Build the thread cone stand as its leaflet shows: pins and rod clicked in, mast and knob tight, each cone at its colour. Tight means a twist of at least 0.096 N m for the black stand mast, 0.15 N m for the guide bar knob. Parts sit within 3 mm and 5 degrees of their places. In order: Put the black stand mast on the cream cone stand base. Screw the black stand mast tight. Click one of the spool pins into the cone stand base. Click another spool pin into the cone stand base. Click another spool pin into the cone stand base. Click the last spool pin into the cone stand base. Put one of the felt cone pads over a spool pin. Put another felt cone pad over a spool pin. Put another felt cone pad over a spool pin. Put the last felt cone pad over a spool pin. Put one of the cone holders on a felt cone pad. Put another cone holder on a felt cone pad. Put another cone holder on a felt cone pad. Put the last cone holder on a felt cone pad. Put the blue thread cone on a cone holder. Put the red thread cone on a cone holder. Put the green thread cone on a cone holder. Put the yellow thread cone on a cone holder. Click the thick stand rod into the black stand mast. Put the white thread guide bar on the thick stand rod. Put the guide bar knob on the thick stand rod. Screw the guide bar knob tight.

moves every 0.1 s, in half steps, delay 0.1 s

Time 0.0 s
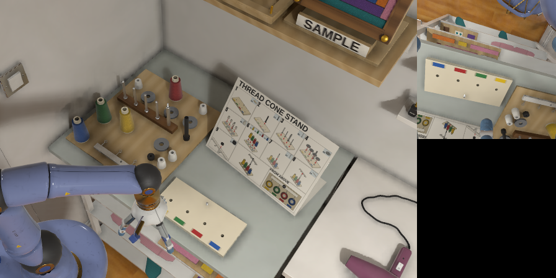C554 R476793390499600500435500576142t500418647i571541647m429541647e401709369

hold
R500494500
R500482500e500482500
R500464500e500464500
R500452500e500456500
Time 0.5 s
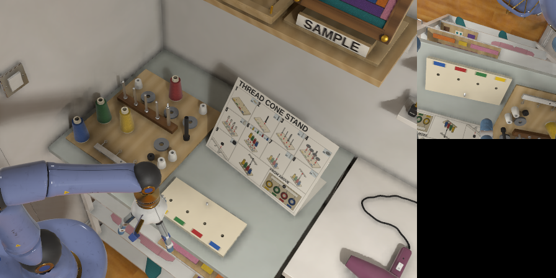C554 R476790390499600500435500576142t500418647i571541647m429541647e401707369

R500448500e498458499
R500454500e500458500
R500460500e502458501
R500466500e502458501
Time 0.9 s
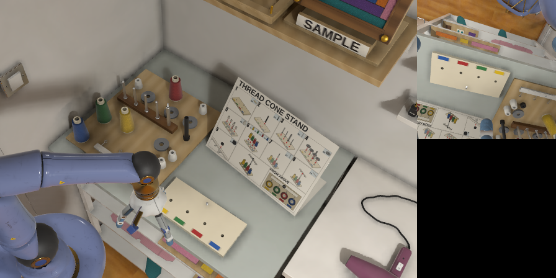C554 R476780390499600500435500576142t500418647i571541647m429541647e401698369

R500478500e504466502
hold
hold
hold
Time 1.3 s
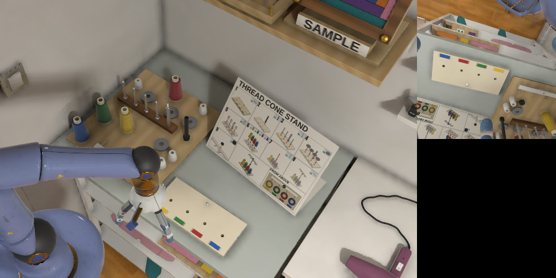C554 R476776390499600500435499576142t500418647i571541647m429541647e401691369

hold
hold
B502501502
B509502507
B518505514
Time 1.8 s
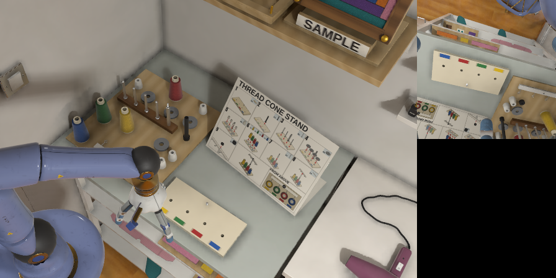C554 R476776390499600500435499576142t500418647i571541647m429541647e401691369

B526508521
B533510527
B538511532
B541512535
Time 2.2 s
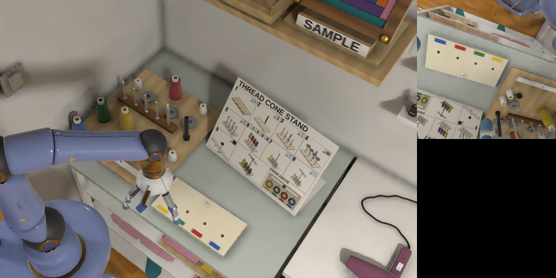C554 R479776402499600500432499573142t500418647i571541647m429541647e407691379

B542513535
B542513534
B538512531
B533510527
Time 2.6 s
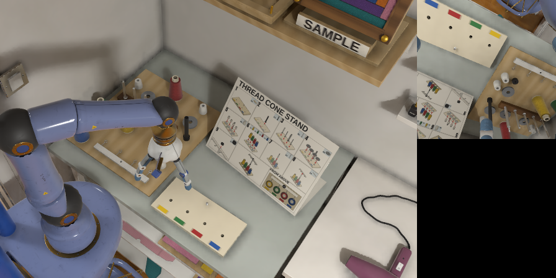C554 R485776430499600500424500565142t500418647i571541647m429541647e415691396

B525507521
B517504514
hold
hold
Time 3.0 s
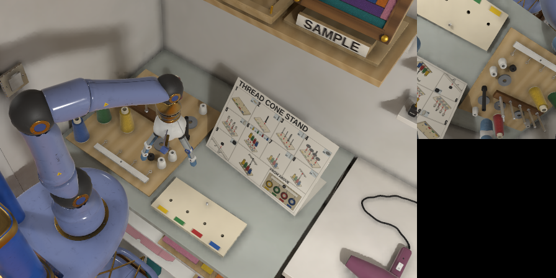C554 R487776446499600500420500560142t500418647i571541647m429541647e419691407

hold
hold
hold
hold
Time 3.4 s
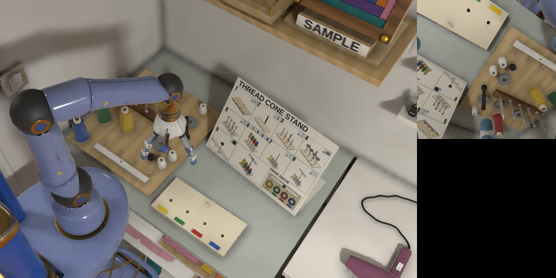C554 R487776446499600500420500559142t500418647i571541647m429541647e419691408

R502496516t500502500i498499500m502499500
R504496536t500508500i493496500m507496500
R509510562500498500500t500512500i490494500m510494500
R514528581t500511500i491495500m509495500
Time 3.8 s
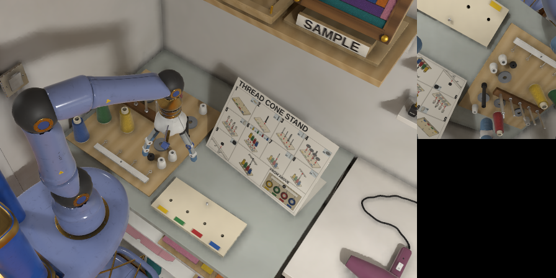C554 R488775449499600500420500559141t500421647i568539647m432539647e421691409

R518540594500498500500t500508500i491495500m509495500
R516548597t500506500i491495500m509495500
R514552597503498499500t500505500i491495500m509495500
R514554597503496499500t500505500i491495500m509495500
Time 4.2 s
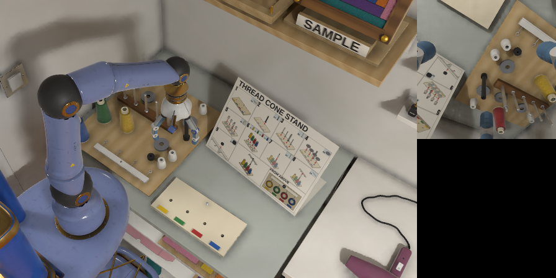C554 R491783468499600499419500558113t500434647i556532647m444532647e432692421

R514558597t500507500i491495500m509495500
R513560594503498499500t500508500i491494500m509494500
R514560592t500508500i490494500m510494500
R513560590503498497500t500508500i490494500m510494500
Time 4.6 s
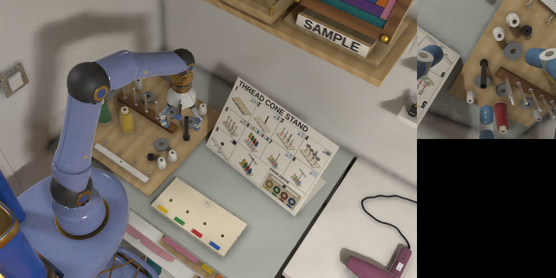C554 R494795489499600499418500557091t500442647i545526647m455526647e444698436

R514562581t500508500i490494500m510494500
R512558570503498499500t500508500i489494500m511494500
R507548551t500510500i489494500m511494500
R505534530t500512499i489494499m511494499
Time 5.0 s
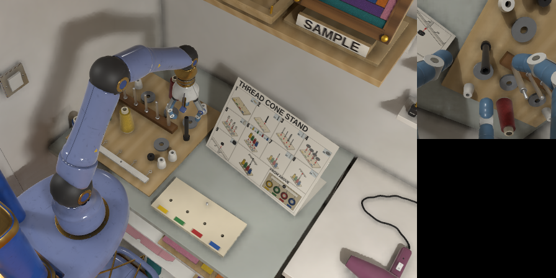C554 R497809507499600499417500556066t500452647i533519647m467519647e453707451

R503518514t500512499i490494499m510494499
Rt500513500i495497500m505497500
Rt500512500i496498500m504498500
Rt500505500i499499500m501499500
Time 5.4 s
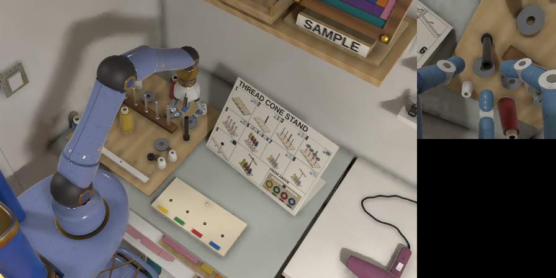C554 R497813511500600499417500555041t500465646i522513646m478513646e455711455

R501502498t500508497i486492494m514492494
R498516499t500504500i499500500m501500500
R498532499500498500500t500510497i489494495m511494495
R498550499t500498502i506503503m494503503
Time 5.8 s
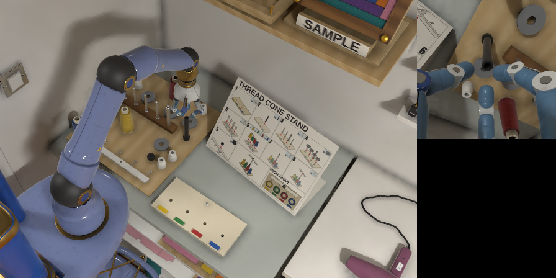C554 R497815511500600500417500555020t500477645i514508644m486508644e455711455

R500560500t500498501i505503502m495503502
R500556500t500497502i507504503
R500544500
R500532500
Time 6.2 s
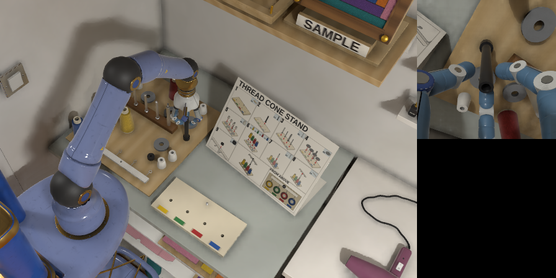C554 R497826511500600500416500555027t500477646i518510646m482511646e458715458

R500524500
R500512500
hold
hold
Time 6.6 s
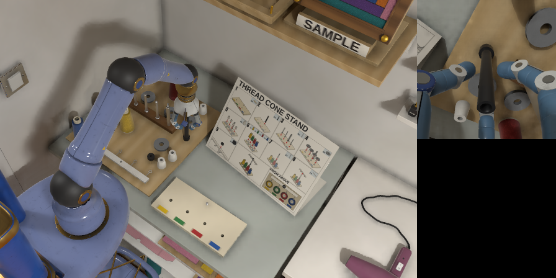C554 R497832511500600500416500555028t500478647i519511647m481511646e460718460

hold
Rt500503500i498499500m502499500
R500500500t500505500i496497500m504498500
Rt500505500i496497500
Rt500505500i495497500m504497500
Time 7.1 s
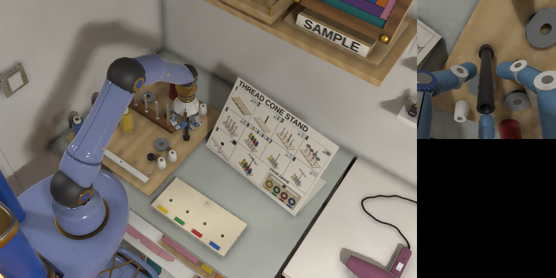C554 R497832511500600500416500555024t500480647i518510647m482510646e460717460

Rt500505500i495498500m504497500
Rt500505500i495498500m504497500
Rt500505500i495497500m504497500
Rt500502499i498499499m502499499
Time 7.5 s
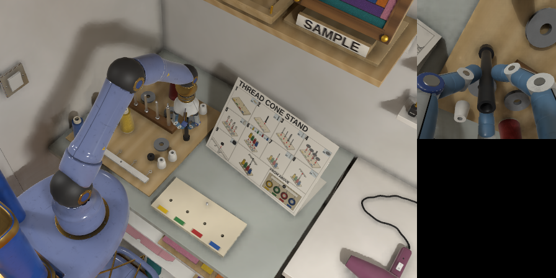C554 R497832511500600500416500555014t500486647i512507647m486508647e460717460

Rt500508496i491494494m510494494
Rt500514492i483490488m518490488
Rt500515492i482489488m519489488
Rt500512493i486492491m515491491
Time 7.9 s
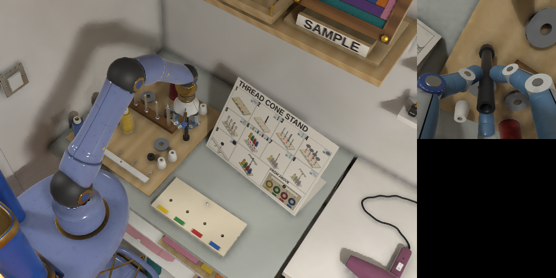C554 R497832511500600500416500555011t500487647i511507646m487507647e460717460

hold
Rt500511494
hold
hold
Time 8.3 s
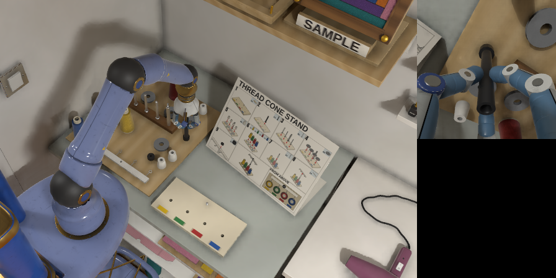C554 R497832511500600500416500555010t500487646i511506646m488507646e460717460

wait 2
R500498500
R500484500
R501470498
R504462491501498498500
R507462477500494500500
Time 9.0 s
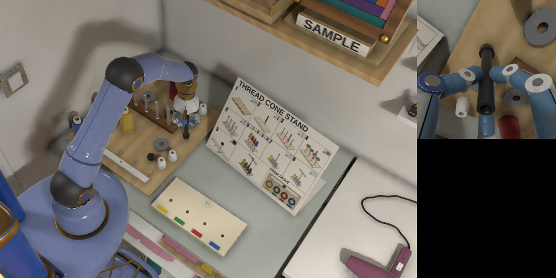C554 R497828510500600500416500554010t500487646i510506646m487507646e459716459

R516466450500488500500
R527472425500484500500
R533478410500484500500
R535486404499482502500t500512494i486491491m516490490
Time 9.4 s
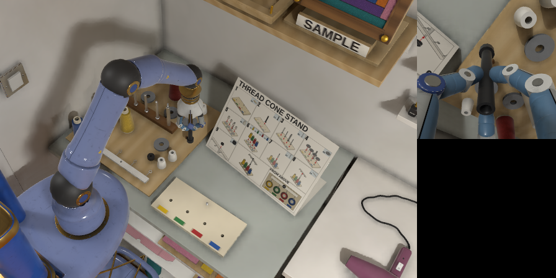C554 R501821498501600501411500546010t500487646i510506646m487507646e458710451

R536490402497482501500i487492492m515491491
R535492400498482499500t500513493i485491490m517490489
R534494402498482499500t500515492i482490489m519489488
R534498402498480499500t500513493i485491490m517490489
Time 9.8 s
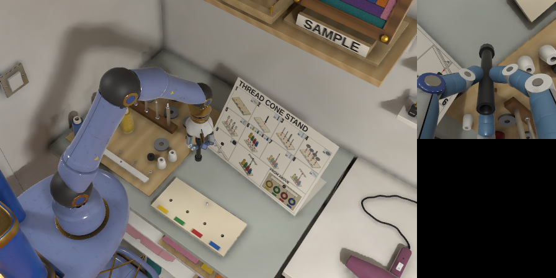C554 R509819477500600501406500534010t500487646i510506646m488507646e459705439

R536502402498480499500t500511494i487492492m515491491e506492464
R536504402500482500500t500513493i485491490m517490489
R532508407499484502500t500515492i483490489m519489488
R531510415498484499500t500517491i481489487m521488486
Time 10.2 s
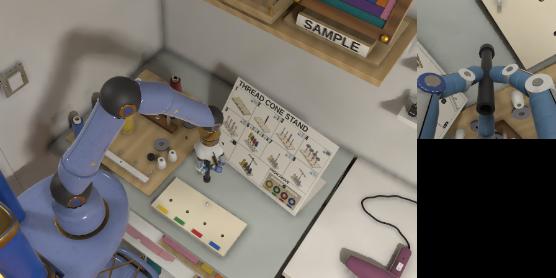C554 R516820456500600501402500520010t500487646i510506646m488507646e461703429

R522512436498488499500
R515514454498492499500t500511494i487492492m515491491
R509514473498494499500
R505510489
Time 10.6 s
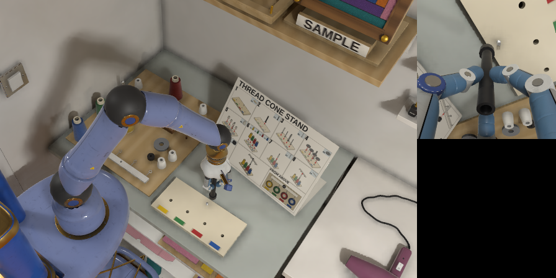C554 R521823443500600500401500512010t500487646i510506646m488507646e465704424

R502504496
hold
R500500500
hold
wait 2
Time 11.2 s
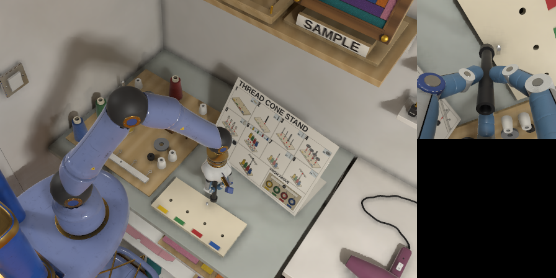C554 R521824442500600500401500511010t500487646i510506646m487507646e466704423

R498500499
R493500497502500501500
R489500495
R489502495502500501500
R491502496
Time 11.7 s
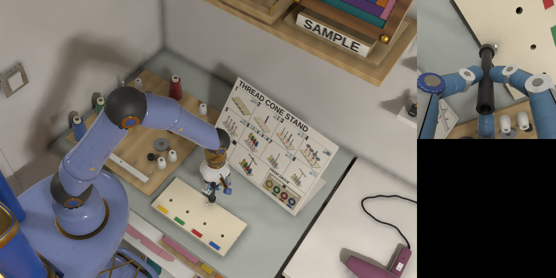C554 R520824441500600501401500511010t500487646i510506646m487507646e465704423

R492502494502500501500
R492500494
R491502496
R491504496
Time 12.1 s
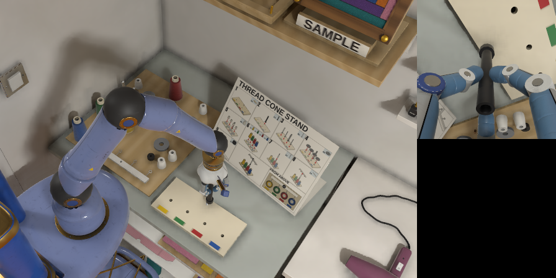C554 R518824440500600502401500511010t500487646i510506646m487507646e464703422

R491504496
R493504497
R496508498
R500510500
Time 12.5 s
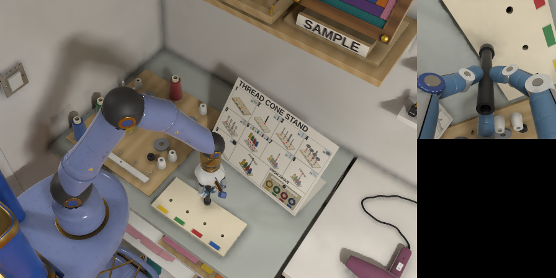C554 R516825440500600502401500511010t500487646i510506646m487507646e464703421

R500510500
R500508500
R500508500
R500510500
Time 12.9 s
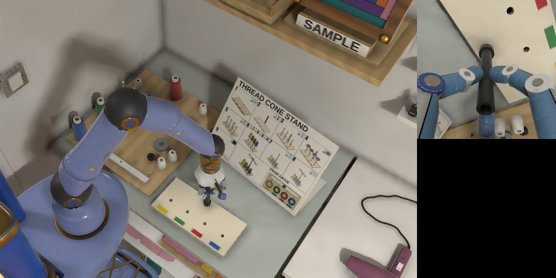C554 R516828440500600502401499511010t500487646i510506646m487507646e465704422

R500510500
R500498500t499513493i486491491m518490488
Rt499514493i485490491m519489488
Rt499514493
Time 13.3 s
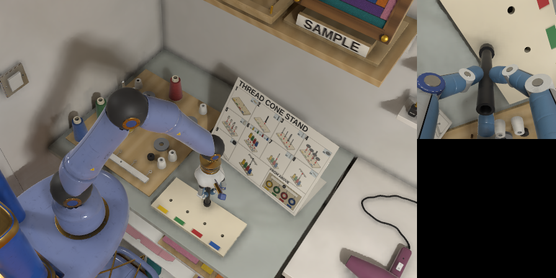C554 R516828440500600502401499511010t500487646i510506646m487507646e466704422

Rt499514493
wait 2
R501500498502516501500
R501500498502540501500
R500500500500570500500t499512494i487491492m517490490
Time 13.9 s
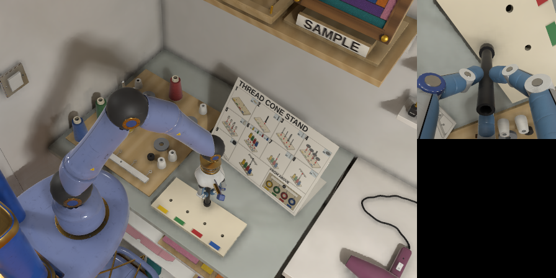C554 R516828440499600503402499519010t500488646i510506646m487507646e466704422

R500500500499594502500t499514493i485490490m519489488
R501500498501606503500t499515491i482489488m520488486
R501500498501608503500t499516491i481489488m521487486
R500500500501610503500t499516491m521486485
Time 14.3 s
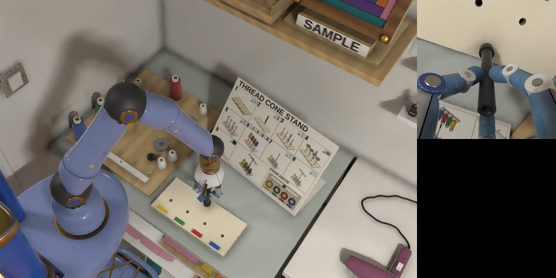C554 R516828440500600502430498572010t500488646i511506646m488508646e464704426

R502500501500610504500t499515491
R503500499500608504500
R503500499501608503500e491504533
R501500498499610502500
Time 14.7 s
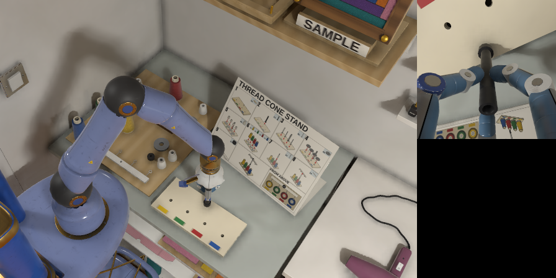C554 R516828440499600503515498599010t500488646i511506646m488508646e463704431

R503500499499610502500
R503500499501608503500t499515492i480490487m520485486
R501500498501608503500
R501500498500608504500
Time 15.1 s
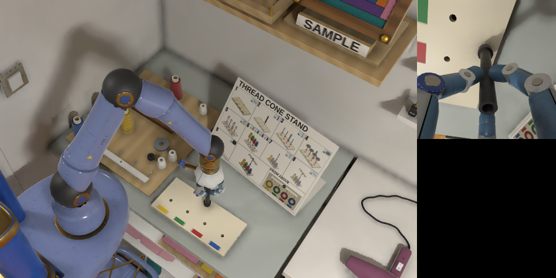C554 R516828440500600503583499556010t500488646i511505646m489508646e461706438

R501500498500608504500
R501500498499610502500
R501500498499610502500e490514539
R499500497501608503500
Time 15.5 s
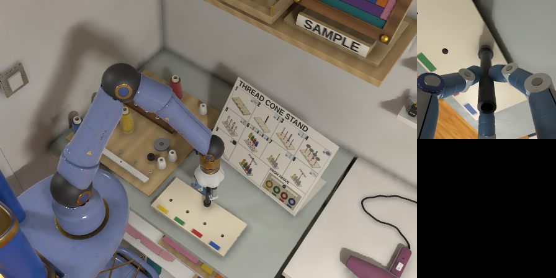C554 R516828440500600502597500477010t500487646i511505646m489507646e459708445

R499500497500608504500
R499502497500608504500t499517491i479491487m519486487
R499502497498608504500
R499500497498608504500e491524544
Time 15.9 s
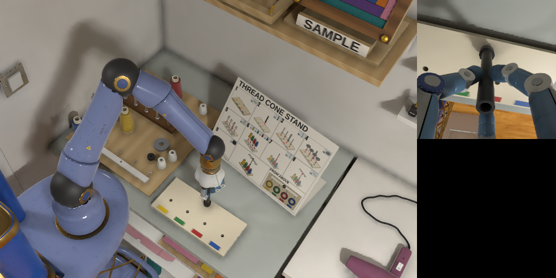C554 R516828440500600503550503413010t500487646i511505646m489507646e458711453

R498502499499608502500
R496502498499608502500
R496502498500608504500
R498502499500610504500
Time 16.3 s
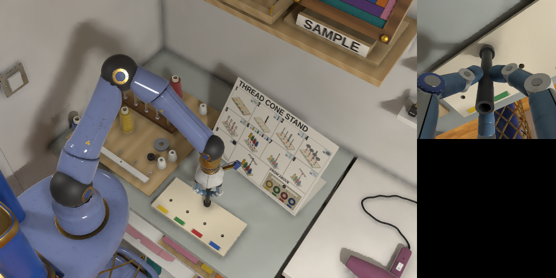C554 R516828440500600502471502404010t500487646i511505646m488507646e456716461

R498502499500604504500e493534538
R497502501499580502500
R497502501499552502500
R498502499499526502500
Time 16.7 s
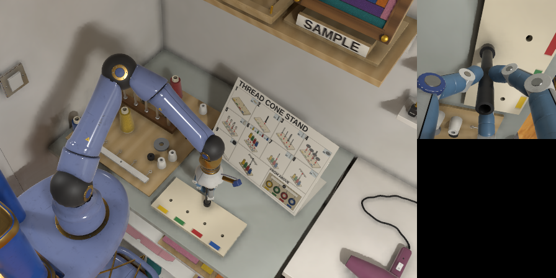C554 R516828440500600502420502440010t500487646i511505646m488507646e454722468

Rt499517491i480492487m519485486
R497502501500500500500
hold
R500500500500500500500
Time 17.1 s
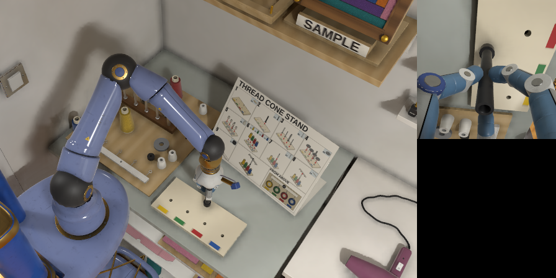C554 R516828440500600502413501450010t500487646i510506646m488506646e454723470

hold
hold
hold
R497500501500494500500t499515492i484492490m518489488
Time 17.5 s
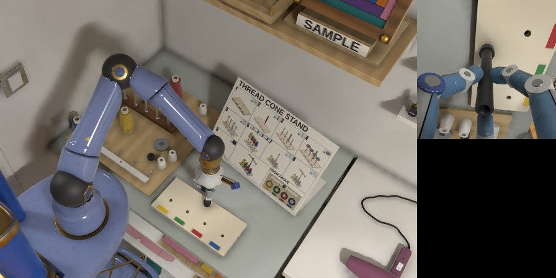C554 R516828440500600502413501450010t500487646i509507646m487505646e454723470

R497502501502484501500t500506497i493496497m508495496
R497502501502466501500t500499500i501500500m500501500
R497502501500446500500t500499500i501500500m499501500
R497502501500418500500t500499500i501501500m499501500
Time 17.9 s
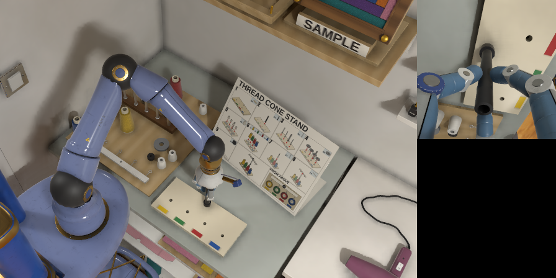C554 R516828440500600503424501435012t500485647i511507646m486505646e455722468

R500500500500396500500t500499500i502501500m498502500
R500500500500388500500t500496499i504501499m496503500
R500500500500388500500t500494499i506502499m497503500e508480471
R502498501501386498500i506502500m498503500
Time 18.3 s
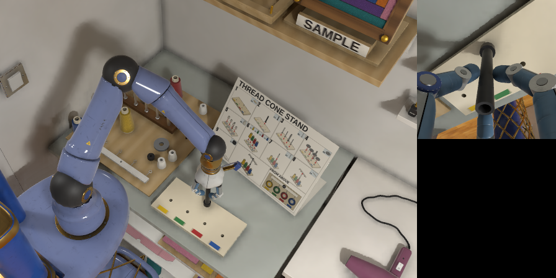C554 R516829440498600502490501401019t500482646i514509646m483507646e457717461

R502498501501386498500t500498500i504501501
R500500500500388500500
R500500500500388500500
R500498500500388500500m500501500
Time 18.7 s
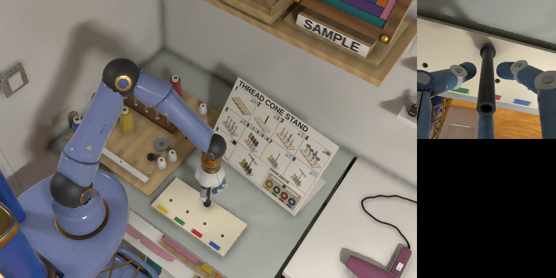C554 R516829440497600500569501427026t500479646i518511646m482510646e458712454

R500498500502388501500
R500500500502388501500
R500500500501386498500e505488472
R498498499501388498500
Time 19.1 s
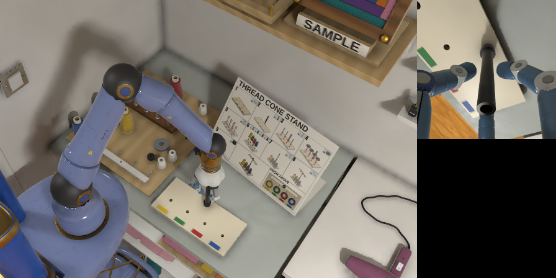C554 R516829440498600499600502504026t500479646i519511646m482511646e460709446

R498498499500388500500
R501500498500388500500
R500500500500388500500
R500498500500386500500
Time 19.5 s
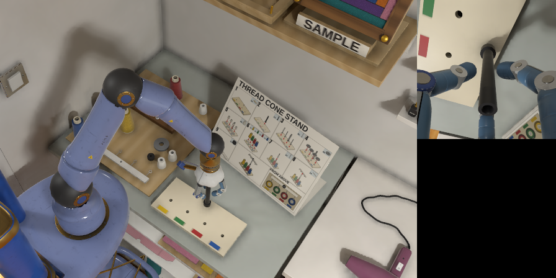C554 R516829440500600498563501578026t500479646i519511646m482511646e461706439

R500498500502386501500
R500500500502388501500
R500500500501388498500
R498500499501386498500
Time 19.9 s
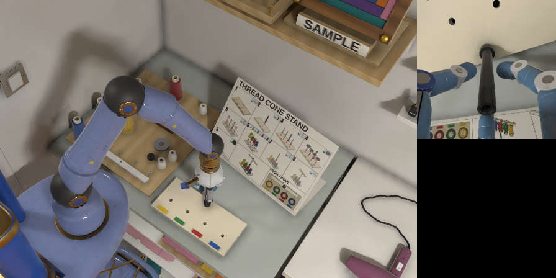C554 R516829440500600500482500598026t500479646i519511646m482511646e463705432

R498500499502386501500
R501500498502388501500e509500473
R501500498503392499500
R500498500501408498500
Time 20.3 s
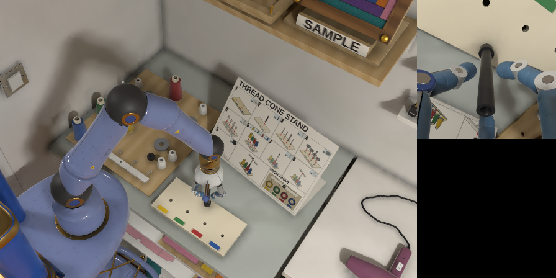C554 R516829440500600501414499551026t500479646i519511646m482511646e465704425

R500498500500430500500
R500500500500462500500
R500500500500488500500
hold
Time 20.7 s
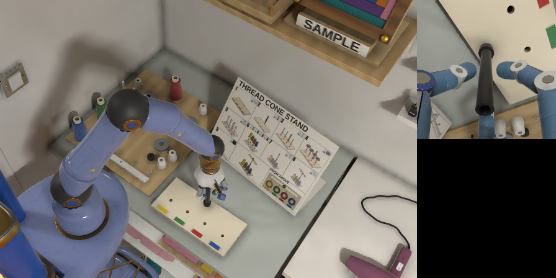C554 R516829440499600502401499511026t500479646i519511646m482511646e466704421

hold
Rt500502500i498499500m502499500
Rt500504500i496498500m503498500
Ri496498500m503498500
Rt500504500i496498500m504498500
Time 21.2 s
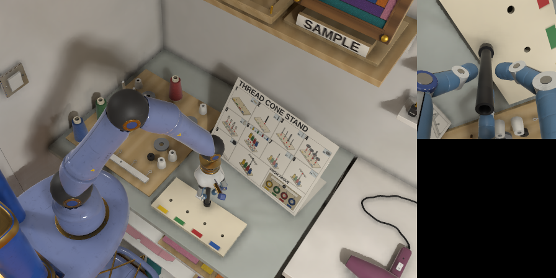C554 R516829440499600502401499511023t500481646i517510647m484510646e466704421

Rt500504500i496498500m504498500
Rt500504500i496497500m504498500
Rt500502500i496497500m502499500
Rt500499500i496497500m499500500
